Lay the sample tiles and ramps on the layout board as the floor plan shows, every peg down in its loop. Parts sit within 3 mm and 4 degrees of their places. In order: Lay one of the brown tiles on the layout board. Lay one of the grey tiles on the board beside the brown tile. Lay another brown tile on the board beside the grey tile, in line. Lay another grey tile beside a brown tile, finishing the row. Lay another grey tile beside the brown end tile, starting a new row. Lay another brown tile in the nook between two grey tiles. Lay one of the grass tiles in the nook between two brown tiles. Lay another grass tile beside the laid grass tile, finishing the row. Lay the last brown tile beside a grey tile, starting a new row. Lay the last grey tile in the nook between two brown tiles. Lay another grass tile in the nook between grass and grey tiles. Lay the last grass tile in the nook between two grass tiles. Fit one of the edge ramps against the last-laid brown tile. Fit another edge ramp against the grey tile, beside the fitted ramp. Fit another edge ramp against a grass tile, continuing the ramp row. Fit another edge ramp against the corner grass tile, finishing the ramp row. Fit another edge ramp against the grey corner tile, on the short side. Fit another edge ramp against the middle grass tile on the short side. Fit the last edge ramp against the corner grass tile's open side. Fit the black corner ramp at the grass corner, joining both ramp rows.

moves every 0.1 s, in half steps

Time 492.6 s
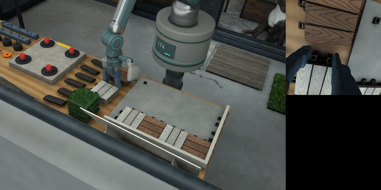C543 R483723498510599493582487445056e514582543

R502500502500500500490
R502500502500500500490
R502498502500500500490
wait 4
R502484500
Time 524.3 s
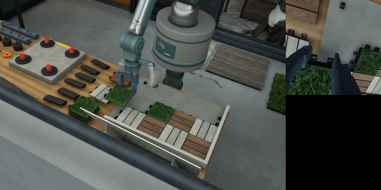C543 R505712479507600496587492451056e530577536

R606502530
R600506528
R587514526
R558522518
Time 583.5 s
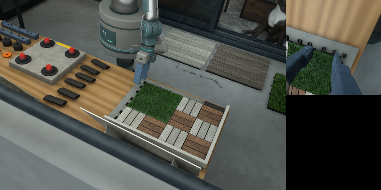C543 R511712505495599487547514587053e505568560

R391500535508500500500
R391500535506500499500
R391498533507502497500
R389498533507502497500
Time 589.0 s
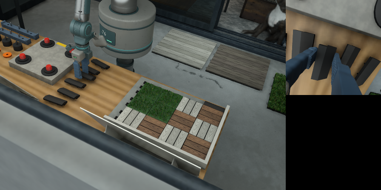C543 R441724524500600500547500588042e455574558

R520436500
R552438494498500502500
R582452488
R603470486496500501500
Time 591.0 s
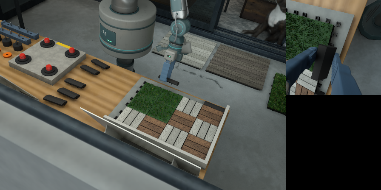C543 R546711506488597477545526586042e524570566

R609496483491498502500
R609498483491500502500
R609502485494500501500
R598514487496498501500
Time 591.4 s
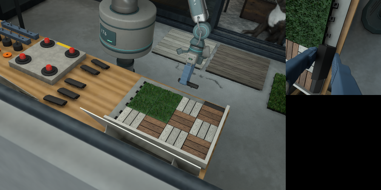C543 R566711502486595473544531584042e537578567

R582526490496498501500
R552532494
R523528498
R504514501
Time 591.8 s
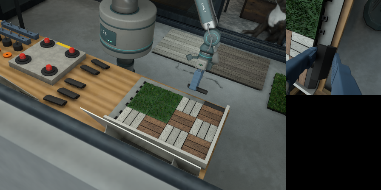C543 R579718500485595471543532584042e545587566

hold
R498498502
hold
hold
hold
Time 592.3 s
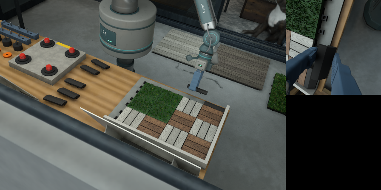C543 R578718500486595471543532584042e545587566

R495502493
R489508484498500500500
R485516473
R486518467
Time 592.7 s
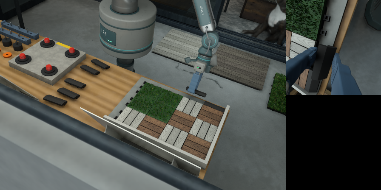C543 R577721497486594471543533584042e544589563

R491516474498502500500
R495512485
R499508496
R500506500498500500511
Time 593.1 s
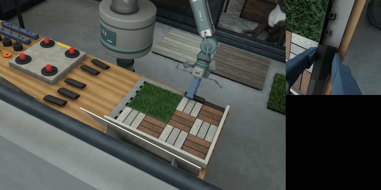C543 R575724492485594470544533583042e544593560

hold
hold
hold
hold
hold
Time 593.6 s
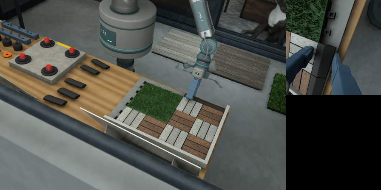C543 R575725492486594470544534583053e544593560

R501484504
R499470506
R486456507
R466452507502500498500
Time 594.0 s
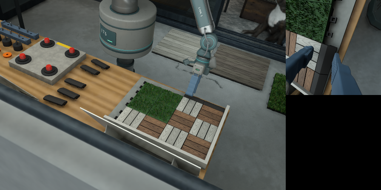C543 R574718493486594470544534583053e543589562

R435460509507502497500
R405472514509502496500
R391486517511504496500
R389492516511504494500
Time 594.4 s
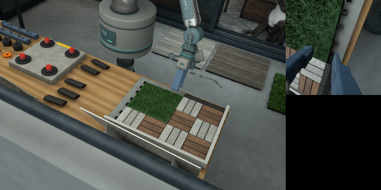C543 R554714496489596476546527585053e531579562

R391498517513506495500
R389498516513506495500
R388498518513504495500
R388496518513504495500
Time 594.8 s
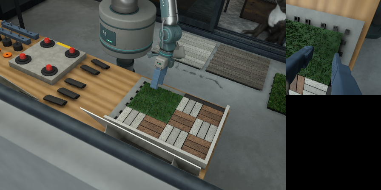C543 R531714499493599486550516585053e517573559

R391496517513504495500
R391498517513504495500
R390500519513504495500
R391498517511504494500
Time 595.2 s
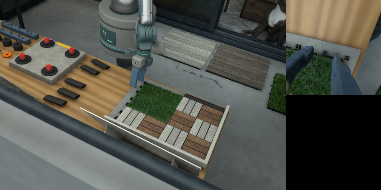C543 R508714502498600495553505585053e502571556

R397496516509504496500
R407496516507504497500
R432498513504502499500
R458498508
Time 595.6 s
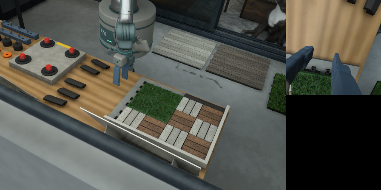C543 R490714505501600499555500584053e489570556

R481498504
hold
hold
hold
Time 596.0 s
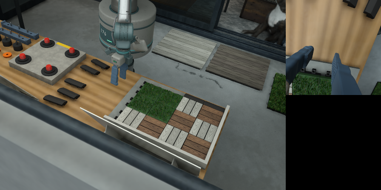C543 R489714505500600499555500584053e488570556

B500497500
B501487500
B503472500
B504458500
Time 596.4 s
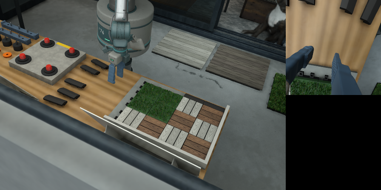C543 R483714510500600500554500584053e483570559

B505448500
B506441501
B506438501
B506439500
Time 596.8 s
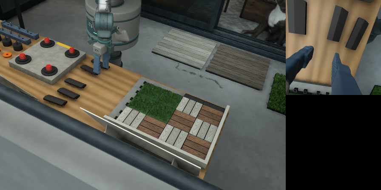C543 R464714526500600499554500584053e465570574

B505444500
B504452500
B503464500
B502478500
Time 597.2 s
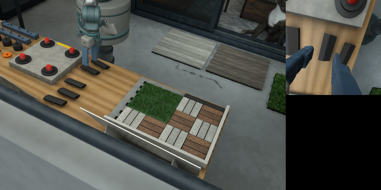C543 R450714538500600499554500584053e450570587

hold
R502498500502500500500
R502498500
hold
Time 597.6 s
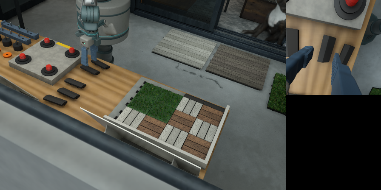C543 R450714538500600500554500584053e448570589

hold
hold
hold
R495500505
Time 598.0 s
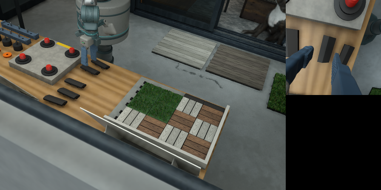C543 R450714538500600500554500584053e448570589

R493504507
R493508507500502500500
R495510503
hold
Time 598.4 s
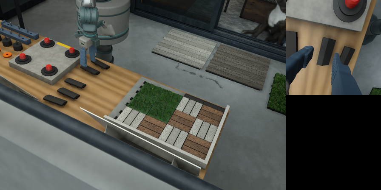C543 R448716539500600500555500583053e448571588

R500500502
hold
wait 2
R504512501
R506528499
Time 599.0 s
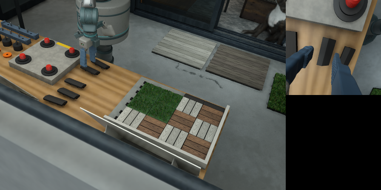C543 R448717539500600500555500583053e448572587

R508544500
R504548499
R502536500
R498520500
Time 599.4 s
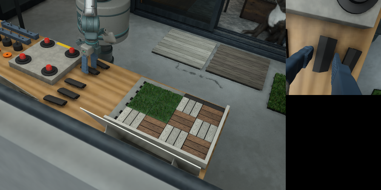C543 R449727538500600501555499583053e449579581

hold
R499500504
hold
R502498502498500500460
